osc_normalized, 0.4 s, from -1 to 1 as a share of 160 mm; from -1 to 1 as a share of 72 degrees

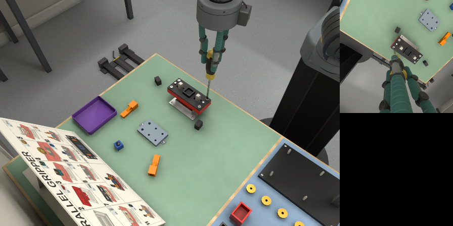R 359 -244 237, 1 0 -100, 98 -18 1, 31. Base. Camera 840 80 809, -40 -41 -82, -69 73 -3

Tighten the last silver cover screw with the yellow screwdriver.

[0.012, -0.003, -0.003, 0.005, 0.000, -0.702, 0.65, 0.000, 0.000, 0.000]
